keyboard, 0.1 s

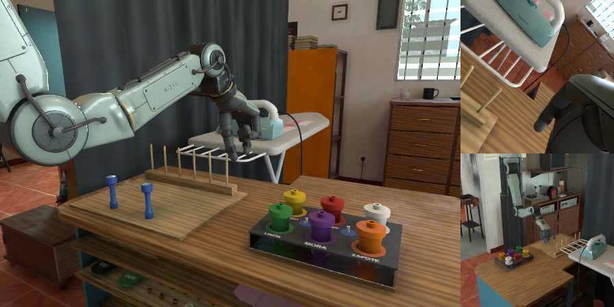R 24 189 809, 12 99 -2, 54 -5 84, 26, tips 20 24 149, 20 86 150, 8 52 89, -14 48 79. Base. Camera 349, 0 23 97, 100 1 0

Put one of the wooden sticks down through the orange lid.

> a9 r2 w21 i1 j1 x5 thumb 0 -4 0 index 0 -3 0
